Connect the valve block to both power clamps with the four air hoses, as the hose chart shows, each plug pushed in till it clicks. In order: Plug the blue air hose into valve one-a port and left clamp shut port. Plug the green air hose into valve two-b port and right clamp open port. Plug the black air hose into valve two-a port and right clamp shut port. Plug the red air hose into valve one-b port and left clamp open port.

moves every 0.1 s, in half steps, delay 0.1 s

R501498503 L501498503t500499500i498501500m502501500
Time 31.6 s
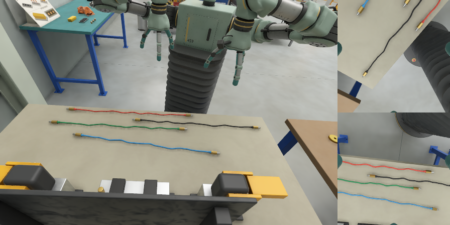C543 R493579436500600500592500460142t500418647i571541647m429541647e433539467 L562577394500600500408500540142t500582647i571459647m429459647e630534394

Lt500496500i494504501m506504501
Lt500478506i477513506m523513506
Lt500466507i477513505m523513505
Lt500466505i477513503m523513503
Lt500462498i477513500m523513500
Lt500460491i477513498m523513498
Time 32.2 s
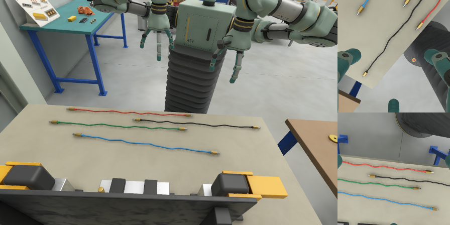C543 R493579436500600500592500460142t500418647i571541647m429541647e433539466 L562577394500600500408500540091t500550653i548472652m452472652e630534394

Lt500461485i478513496m522513496
Lt500464479i481511496m519511496
Lt500469474i486508497m514508497
Lt500475475
Lt500480478
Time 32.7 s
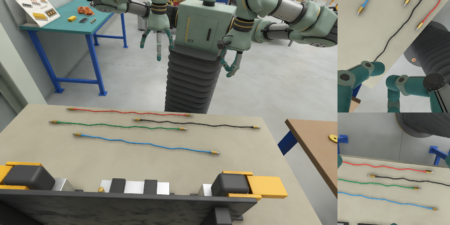C543 R493579436500600500592500460142t500418647i571541647m429541647e433539466 L562577394500600500408500540017t500492631i518490648m482490648e630534394

Lt500487484i498501499m502501499
Lt500494487
hold
Lt500500495
Lt500501496
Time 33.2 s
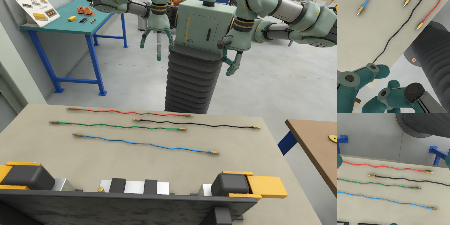C543 R493579436500600500592500460142t500418647i571541647m429541647e433539466 L562577394500600500408500540023t500472604i513492646m487492646e630534394

L501496506
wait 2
L499496504
hold
Lt500499501
Rt500504499i497498499m503498499
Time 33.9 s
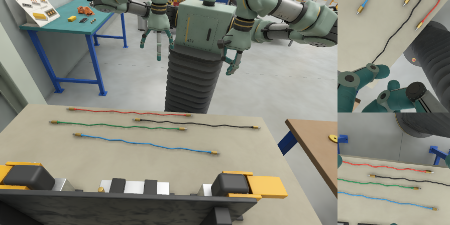C543 R493579436500600500592500460142t500418647i571541647m429541647e433539466 L562576394500600500408500540023t500472600i513492646m487492646e630534394

Rt500511503i487493504m513493504 Lt500499501
Rt500534508i477487506m523487506 Lt500500502
Rt500534506i477487504m523487504
Rt500536502i477487502m523487502
Rt500540493i477487499m523487499
Rt500539487i478487497m522487497
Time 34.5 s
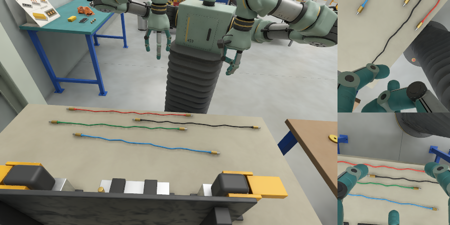C543 R493579436500600500592500460083t500456653i545526652m455526652e433539466 L562576394500600500408500540023t500472602i513492646m487492646e630534394

Rt500538481i479488496m521488496
Rt500533475i482489496m518489496
Rt500527474
Rt500522476
Rt500515482
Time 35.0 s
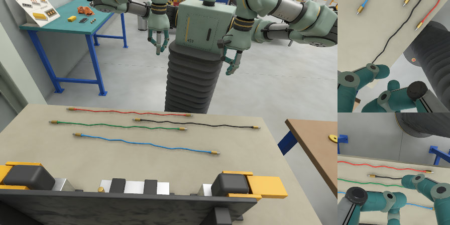C543 R493579436500600500592500460018t500514625i516509648m484509648e433539466 L562576394500600500408500540023t500472603i513492646m487492646e630534394

Rt500508485
hold
Rt500500494
Rt500499496
R499496504t500499497
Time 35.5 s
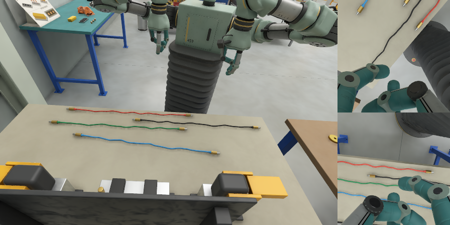C543 R493579436500600500592500460024t500528602i514508647m486508647e433539466 L562576394500600500408500540023t500472602i513492646m487492646e630534394

R501496506
hold
hold
hold
Rt500500501 B500499501
B504494505
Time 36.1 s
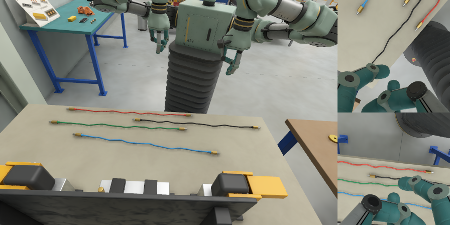C543 R493579436500600500592500460023t500528600i514508647m486508647e433539467 L562576394500600500408500540023t500472602i513492646m487492646e630534394

Rt500501502 B509485513
Rt500501502 B516474523
B522464532
B529455539
B533449545
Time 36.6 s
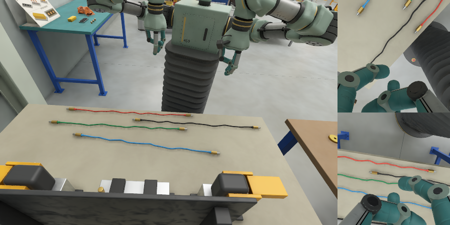C543 R488579432500600500594500465024t500529602i514508647m486508647e425539459 L559576393500600500406500535023t500472603i513492646m487492646e625534396

B536444550
B538441553
B539440554
B538442552
B536445549
